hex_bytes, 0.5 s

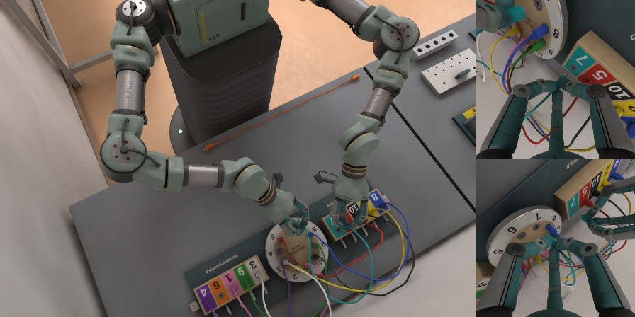R 173 939 153, 65 66 -38, 57 -75 -34, 7, tips 0 -16 147, 9 2 144, -9 2 144. L 293 940 157, -4 66 -75, 3 75 66, 7, tips 0 16 146, 9 -2 143, -9 -1 143. Base. Camera 1868, 0 94 35, 100 0 0

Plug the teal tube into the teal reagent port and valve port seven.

7F57E3813800800800FFF80080080080080080080080080080380A8147E07ED7EBFFF800800800800800800800800800800800800
